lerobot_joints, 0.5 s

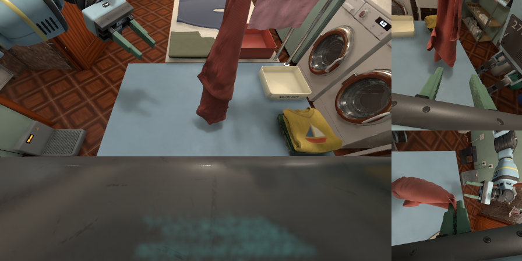R joints 125 33 -60 83 124 -89 -120, 493 -79 1267, -7 70 -71, -5 71 70, 3. L joints 116 38 -84 70 146 -90 -81, 530 141 1100, -39 -75 -54, -89 46 0, 50. Torso joints 428. Base. Head 0 63. Camera 165 0 1317, 45 0 -89, 0 -100 0
{"right_j1.pos": 125.0, "right_j2.pos": 32.6, "right_j3.pos": -60.1, "right_j4.pos": 83.4, "right_j5.pos": 123.5, "right_j6.pos": -89.4, "right_j7.pos": -120.4, "right_grip.pos": 2, "left_j1.pos": 116.0, "left_j2.pos": 38.1, "left_j3.pos": -83.6, "left_j4.pos": 70.3, "left_j5.pos": 145.8, "left_j6.pos": -90.0, "left_j7.pos": -81.1, "left_grip.pos": 45, "t1.pos": 427.8, "forward.pos": 0.0, "left.pos": 0.0, "turn_left.pos": 0.0, "pan.pos": 0.0, "tilt.pos": 63.1}

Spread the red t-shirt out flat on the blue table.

{"right_j1.pos": 124.2, "right_j2.pos": 28.7, "right_j3.pos": -58.5, "right_j4.pos": 77.9, "right_j5.pos": 126.7, "right_j6.pos": -95.9, "right_j7.pos": -129.4, "right_grip.pos": 0, "left_j1.pos": 114.6, "left_j2.pos": 36.0, "left_j3.pos": -81.5, "left_j4.pos": 69.0, "left_j5.pos": 146.8, "left_j6.pos": -91.1, "left_j7.pos": -81.4, "left_grip.pos": 45, "t1.pos": 427.6, "forward.pos": 0.2, "left.pos": -0.1, "turn_left.pos": 0.0, "pan.pos": 0.0, "tilt.pos": 63.1}
